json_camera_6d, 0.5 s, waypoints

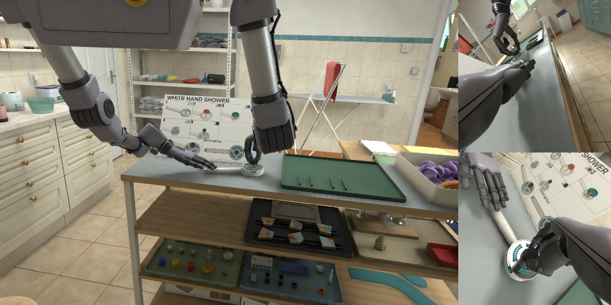R 95 28 1139, -3 94 33, -56 -29 77, 22, tips 15 28 124, 22 65 126, 5 64 125, -11 40 64, -27 38 57. L -155 99 1123, 18 94 27, -98 20 -5, 29, tips 55 -104 74, 30 -143 97, 5 -153 102, -20 -144 98, -44 -120 88. Base. Camera 459, 3 -94 -33
{"right": {"position": [0.095, 0.028, 1.139], "rotation": [-0.826, 0.164, -0.539, -0.563, -0.290, 0.774], "gripper": 0.022, "thumb": [0.015, 0.028, 0.124], "index": [0.022, 0.065, 0.126], "middle": [0.005, 0.064, 0.125], "ring": [-0.011, 0.040, 0.064], "little": [-0.027, 0.038, 0.057]}, "left": {"position": [-0.155, 0.099, 1.123], "rotation": [0.102, 0.257, -0.961, -0.978, 0.204, -0.050], "gripper": 0.029, "thumb": [0.055, -0.104, 0.074], "index": [0.030, -0.143, 0.097], "middle": [0.005, -0.153, 0.102], "ring": [-0.020, -0.144, 0.098], "little": [-0.044, -0.120, 0.088]}, "base": [0.000, 0.000, 0.000]}

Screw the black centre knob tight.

{"right": {"position": [0.094, 0.029, 1.139], "rotation": [-0.998, -0.047, 0.046, 0.059, -0.323, 0.945], "gripper": 0.007, "thumb": [0.017, 0.049, 0.117], "index": [0.021, 0.051, 0.122], "middle": [0.005, 0.054, 0.121], "ring": [-0.011, 0.041, 0.058], "little": [-0.027, 0.038, 0.053]}, "left": {"position": [-0.158, 0.105, 1.123], "rotation": [0.104, 0.250, -0.963, -0.983, 0.172, -0.062], "gripper": 0.014, "thumb": [0.056, -0.104, 0.074], "index": [0.030, -0.143, 0.097], "middle": [0.004, -0.140, 0.115], "ring": [-0.020, -0.144, 0.098], "little": [-0.044, -0.121, 0.087]}, "base": [0.000, 0.000, 0.000]}
